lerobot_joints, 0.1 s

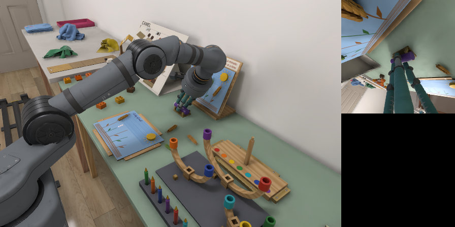R joints -35 38 61 48 6 91 -40, 688 215 770, 0 53 -85, 1 -85 -53, 28. Torso joints 572. Base. Camera 179 -456 1276, 47 69 -55, 83 -56 1
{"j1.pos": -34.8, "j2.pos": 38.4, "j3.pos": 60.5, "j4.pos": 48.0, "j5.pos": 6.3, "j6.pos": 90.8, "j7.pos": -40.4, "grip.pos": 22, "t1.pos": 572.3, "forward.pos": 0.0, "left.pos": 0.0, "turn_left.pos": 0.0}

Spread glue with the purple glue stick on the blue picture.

{"j1.pos": -34.8, "j2.pos": 38.5, "j3.pos": 60.5, "j4.pos": 48.0, "j5.pos": 6.3, "j6.pos": 90.8, "j7.pos": -40.4, "grip.pos": 34, "t1.pos": 572.3, "forward.pos": 0.0, "left.pos": 0.1, "turn_left.pos": 0.0}
